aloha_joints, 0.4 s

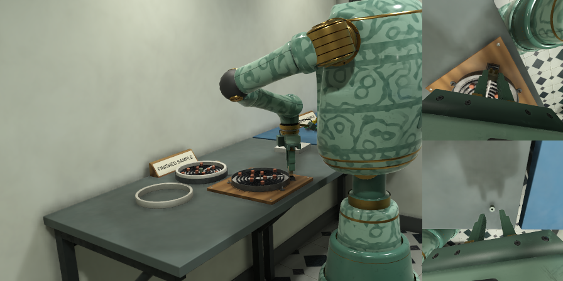R joints 10 96 -61 119 74 -47 46, 212 -468 60, -1 -1 -100, 8 -100 1, 30. L joints 76 -1 -116 100 90 -82 -12, 276 -52 61, 0 0 -100, -57 82 0, 21. Torso joints 409. Base. Camera -312 1421 551, 51 -83 -23, -86 -51 -7
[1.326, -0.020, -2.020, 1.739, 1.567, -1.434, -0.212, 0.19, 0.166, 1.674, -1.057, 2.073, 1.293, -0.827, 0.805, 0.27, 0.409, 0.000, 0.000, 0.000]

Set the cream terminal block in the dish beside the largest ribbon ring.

[1.302, -0.024, -2.030, 1.716, 1.543, -1.422, -0.223, 0.12, 0.166, 1.674, -1.057, 2.073, 1.293, -0.828, 0.805, 0.27, 0.409, 0.000, 0.000, 0.000]
